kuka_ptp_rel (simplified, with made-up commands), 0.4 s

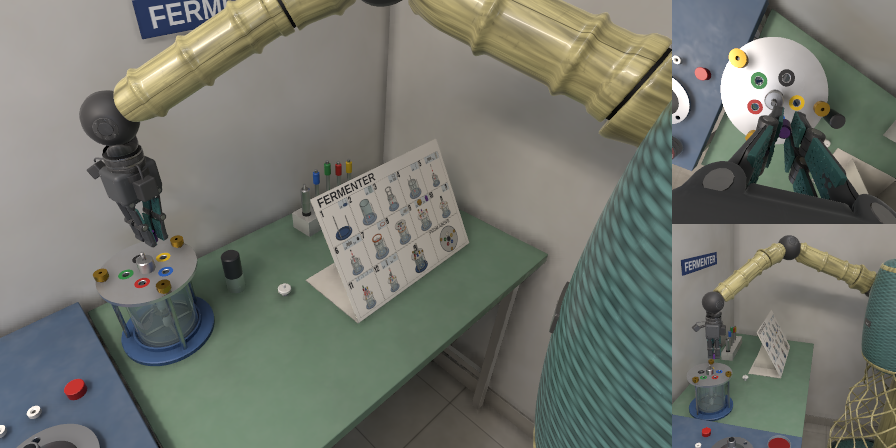R joints 112 5 45 69 -51 -62 47, 892 47 272, 1 -1 -100, -3 -100 1, 13. Torso joints 749. Base. Camera 208 408 784, 46 -66 -59, -83 -56 -2

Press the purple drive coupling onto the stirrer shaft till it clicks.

PTP_REL {A1 -2.51, A2 -1.97, A3 1.25, A4 -5.06, A5 0.08, A6 -1.81, A7 -1.54}
GRIP(0.0)
